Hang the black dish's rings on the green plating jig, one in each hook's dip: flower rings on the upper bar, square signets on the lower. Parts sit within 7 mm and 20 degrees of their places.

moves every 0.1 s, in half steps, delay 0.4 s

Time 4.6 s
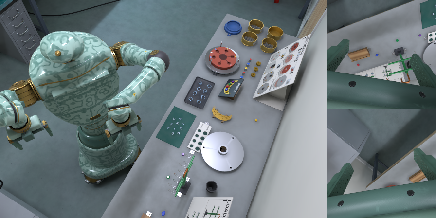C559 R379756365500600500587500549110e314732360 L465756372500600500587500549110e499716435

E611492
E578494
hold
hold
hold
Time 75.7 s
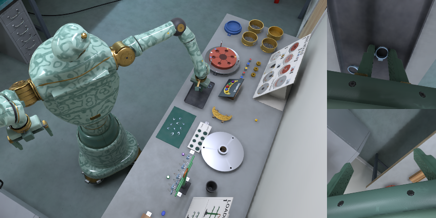C559 R379756365500600500587500549110e314732360 L562864504504600507415500552025e522751524

L498450501
L500462500e487474512
L500482500e494494508
L500496500
hold
hold
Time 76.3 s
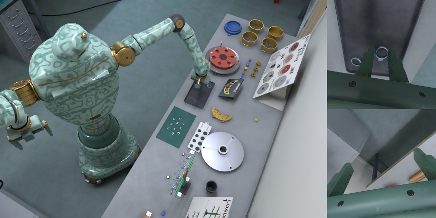C559 R379756365500600500587500549110e314732360 L562856504505600508415500552025e520745525

L497488488499518498500
L493474477501538496500
L489458460503562495500
L482448445505578495500
L478450431506590492500
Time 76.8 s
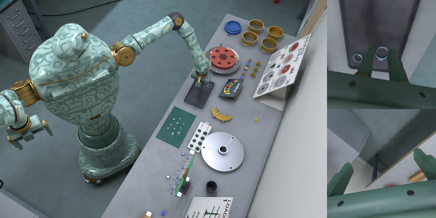C559 R379756365500600500587500549110e314732360 L562854504504600507415500553025e519744526

L474458424506592490500e490488509
L472470416507592488500
L471480413508590485500
L468490407510590485500
L466496403510588483500
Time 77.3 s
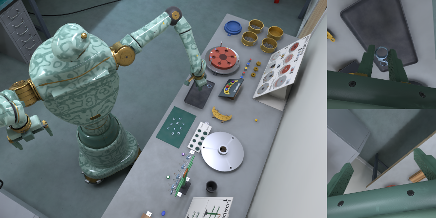C559 R379756365500600500587500549110e314732360 L558843491515599504465501594025e516737528

L465500400510584478500
L467502399511584474500
L467502399513582471500
L467502399516582468500
L468500401519580465500
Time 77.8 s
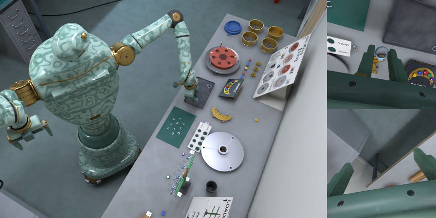C559 R379756365500600500587500549110e314732360 L550839467529595494544492589025e518741527

L468498401522578460500
L466496404523576458500
L464492404527574455500e508594440
L463492405530570450500e505588430
L461492405531568448500e497584424
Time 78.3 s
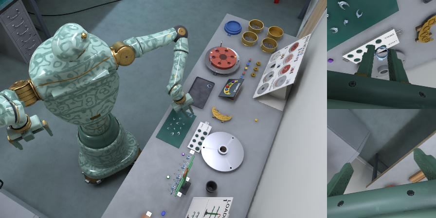C559 R379756365500600500587500549110e314732360 L542839441546587480586463534025e525759519

L461492405535564447500
L459494406538560443500
L461494405541556440500
L461496405543552440500
L464496404545548437500e477534398
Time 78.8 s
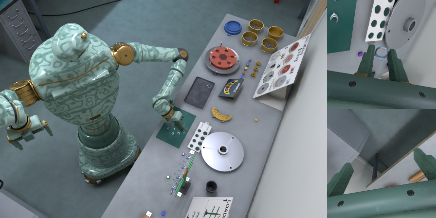C559 R379756365500600500587500549110e314732360 L532837416562570466562429467025e527783502

L467494405548544434500e477520396
L473492406550538434500e472508396
L478492408550532436500
L485494419546526441500
L490494434540518451500
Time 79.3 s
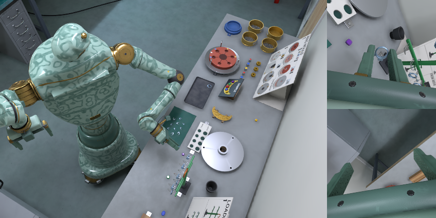C559 R379756365500600500587500549110e314732360 L523836390576547456495436423025e522798477

L494494450533512462500
L497496461525508470500
L498498478514506482500
hold
hold
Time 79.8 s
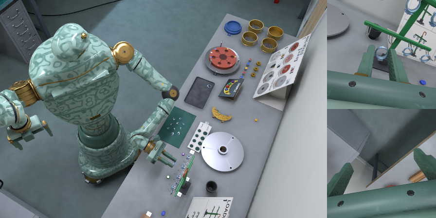C559 R379756365500600500587500549110e314732360 L518834369584524452454486413025e514799453

hold
hold
L515502494
L530502487501498502500
L534504486
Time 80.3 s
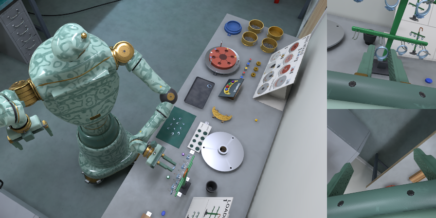C559 R379756365500600500587500549110e314732360 L518833365585519450450498414025e512798447

L528506488e506482490
L524510489
L520508490
L515512494
L509512495
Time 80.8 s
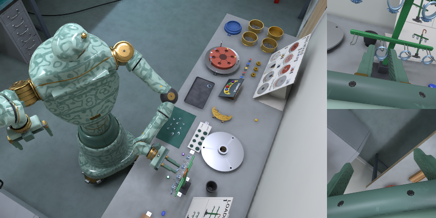C559 R379756365500600500587500549110e314732360 L523834362585520451451498413025e512796447

hold
hold
hold
L501502502502500501510
hold
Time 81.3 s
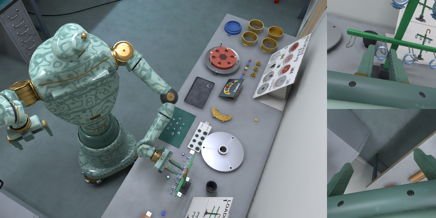C559 R379756365500600500587500549110e314732360 L527837360585519451450498413025e512794445

hold
hold
L497498503
L482494511
L468492526
L469492552505500511500
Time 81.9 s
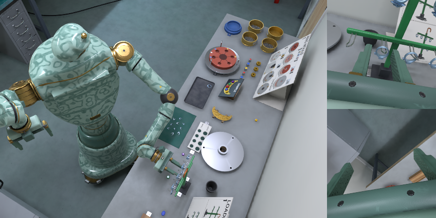C559 R379756365500600500587500549110e314732360 L527837360585520451450499413035e512794445

L481494580510500522500
L503498607518500532500e559476589
L520500623521500538500e565456606
L537498629522498540500e560440618
L545498629522494540500e549432623
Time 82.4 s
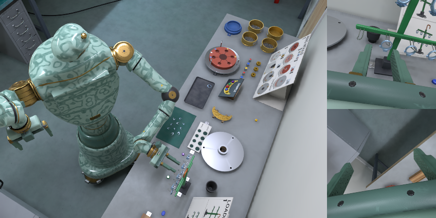C559 R379756365500600500587500549110e314732360 L522836368584526451450498413035e514796449

L552500626521494538500
L558502625521494536500
L562502622521492536500
L563502621521490536500
L562504622520490534500
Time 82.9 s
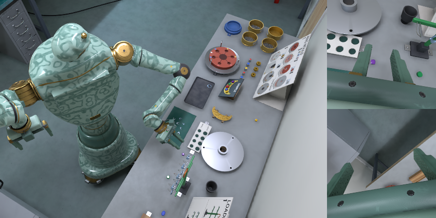C559 R379756365500600500587500549110e314732360 L529836399570560460452497412035e528784476

L560504624519492532500
L558502625517492531500
L556500623514492529500
L554500624512492528500
L554498624512492528500e464470556
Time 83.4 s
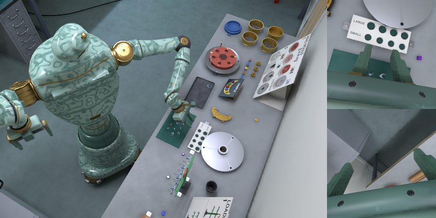C559 R379756365500600500587500549110e314732360 L546837434547585478459500409035e527763514

L554498624511494526500e467476547
L553500622510494526500e476484532
L555508622509494524500e485490519
L555518620509494524500e495502505
L552534616509494524500
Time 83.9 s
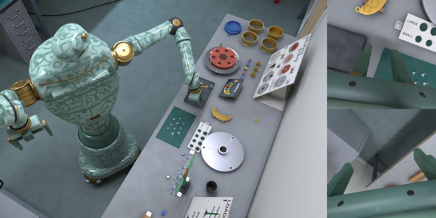C559 R379756365500600500587500549110e314732360 L559837463528596490465500406035e519754529

L548548609509494524500
L539558595508494523500
L532560576507494519500
L523554558506496513500
L514542544505498509500
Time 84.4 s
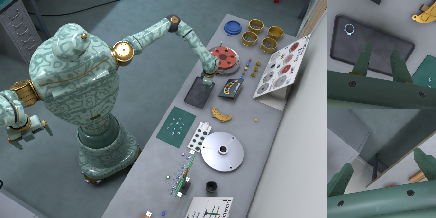C559 R379756365500600500587500549110e314732360 L573842494505600498470500405035e516753533

L508522523
L502508508
hold
hold
L501518498500498500500
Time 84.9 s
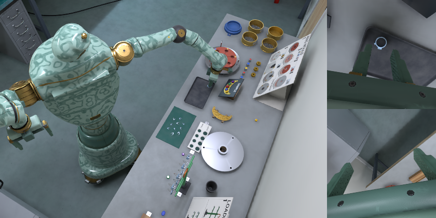C559 R379756365500600500587500549110e314732360 L580856510491600502474500404035e524761521

L503534497
L501538498
L499528502
L498516501
hold
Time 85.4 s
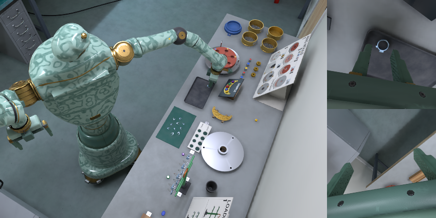C559 R379756365500600500587500549110e314732360 L580860510491600502474500403035e525764518

hold
L498498501502500499465
hold
hold
hold
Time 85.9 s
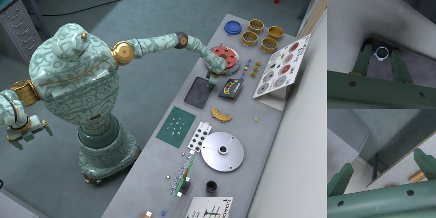C559 R379756365500600500587500549110e314732360 L580864510491600502474500403035e526767516

L501496502
L501480502
L500462500
L499454498
L498456501
L498472501
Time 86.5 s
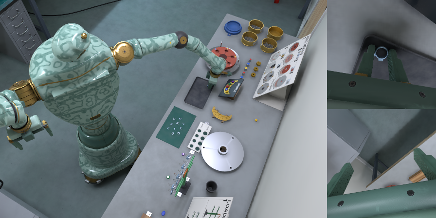C559 R379756365500600500587500549110e314732360 L580863510491600503474501403025e526766516

hold
hold
L500500500
L499496498498500499500
L493482483496502495500
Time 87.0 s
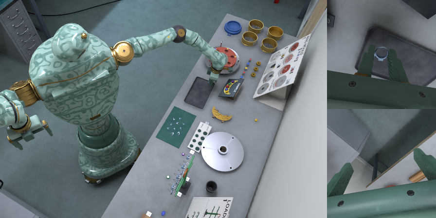C559 R379756365500600500587500549110e314732360 L580854510492600503474501403025e524761521

L486464465497504488500
L474446437495506481500
L465436412493508475500e461466555
L455442394492510473500
L449460386492510473500
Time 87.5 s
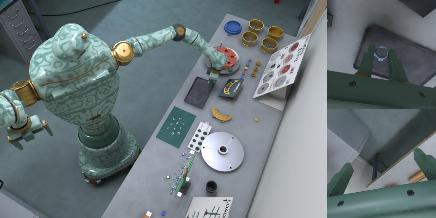C559 R379756365500600500587500549110e314732360 L579852508494600502473500404025e523760523

L445480378492510473500
L446490374490510472500
L446496374490510472500
L444498377490510472500
L446498376487510470500
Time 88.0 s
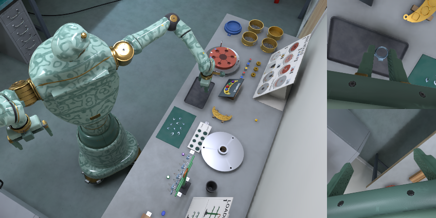C559 R379756365500600500587500549110e314732360 L569838483518598496466503406025e515752534

L446496376487510468500
L444494375484510467500
L442492375482510466500
L440494378481510464500
L440494378481510464500e526564387
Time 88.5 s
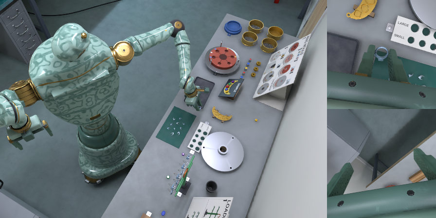C559 R379756365500600500587500549110e314732360 L555838451542590485459504409025e521756526

L440494378481510462500e515568375
L444492377478510460500e498574370
L447496378478506458500e482580370
L453496378479504456500e465580371
L461492384480502458500e457570383
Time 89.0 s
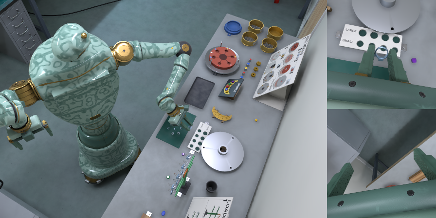C559 R379756365500600500587500549110e314732360 L540836418565569468452505412025e530771502

L469492397481502462500e453556399
L479492419485500469500
L488494443489500476500
L496498472494500487500
L500500492
